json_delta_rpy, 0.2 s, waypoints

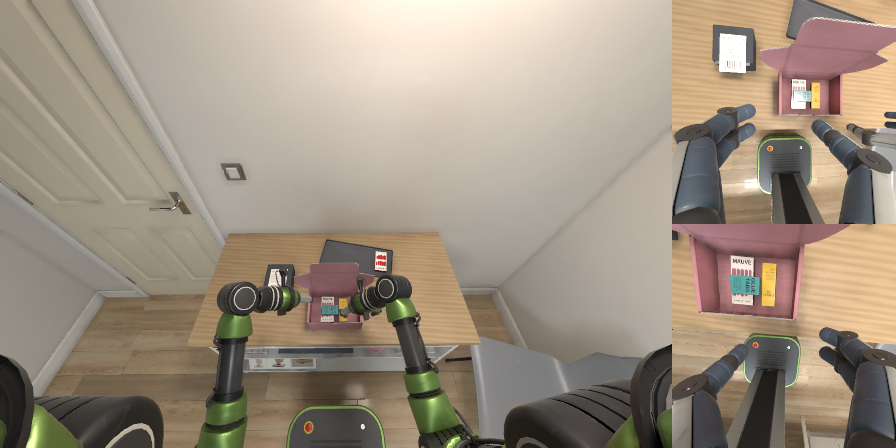R 432 -82 217, 16 3 -99, 17 -99 0, 77, tips 0 -48 145, 12 46 147, -12 47 146. L 440 126 316, 42 -11 -90, -8 -99 9, 62, tips 0 40 145, 12 -39 147, -12 -39 146. Base. Camera 112 1 1032, 67 -1 -74, -1 -100 0

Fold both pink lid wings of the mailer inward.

{"right": {"position": {"x": 4.6, "y": -2.3, "z": 0.9}, "rotation": {"roll": 0.8, "pitch": -0.3, "yaw": 0.8}, "grip": 0.58, "thumb": {"thumb_x": 0.0, "thumb_y": 3.9, "thumb_z": 0.0}, "index": {"index_x": 0.0, "index_y": -3.6, "index_z": 0.0}, "middle": {"middle_x": 0.0, "middle_y": -4.2, "middle_z": 0.0}}, "left": {"position": {"x": 4.0, "y": -0.6, "z": -2.6}, "rotation": {"roll": -0.2, "pitch": 0.3, "yaw": -1.0}, "grip": 0.47, "thumb": {"thumb_x": 0.0, "thumb_y": -2.4, "thumb_z": 0.5}, "index": {"index_x": 0.0, "index_y": 2.3, "index_z": 0.0}, "middle": {"middle_x": 0.0, "middle_y": 2.7, "middle_z": 0.5}}, "base": {"forward": 0.0, "left": -0.1, "turn_left": 0.0}}
